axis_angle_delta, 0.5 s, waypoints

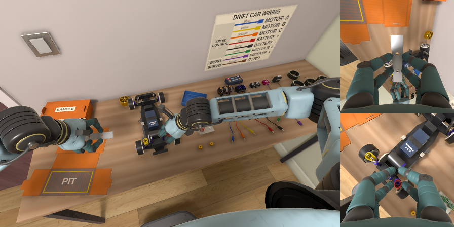R 432 -100 118, 35 34 -87, 70 -71 0, 3, tips 19 -11 130, 19 9 130, -19 17 131, -19 -15 131. L 436 140 203, 37 -27 -89, 88 -22 43, 18, tips 19 17 131, 19 -17 131, -19 -16 131, -19 18 131. Base. Head -17 53. Camera 124 -22 656, 58 -18 -80, -29 -96 0

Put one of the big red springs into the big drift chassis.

right position: 0.0 0.2 2.4; rotation: 0.21 0.05 0.98 0.3; gripper: 2.9; thumb: 0.0 -1.2 0.1; index: 0.0 1.3 0.1; middle: 0.0 0.6 0.0; ring: 0.0 -0.8 0.1
left position: 0.0 0.0 0.0; gripper: 0.2; thumb: 0.0 -0.4 -0.1; index: 0.0 0.7 -0.2; middle: 0.0 0.9 -0.3; ring: 0.0 -0.7 -0.2
